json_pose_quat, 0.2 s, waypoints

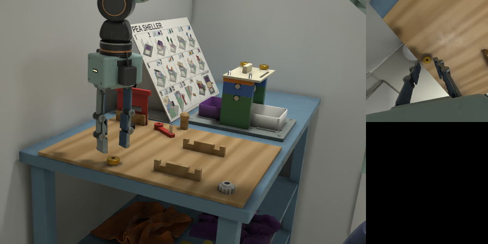R 587 233 927, 0 1 -100, -39 -92 -1, 44. Base. Camera 116 995 1262, 36 -88 -31, -91 -40 6
{"arm": {"position": [0.587, 0.233, 0.927], "rotation": [0.003, -0.980, 0.197, -0.001], "gripper": 0.044}, "base": [0.000, 0.000, 0.000]}

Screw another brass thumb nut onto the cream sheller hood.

{"arm": {"position": [0.587, 0.233, 0.923]}}
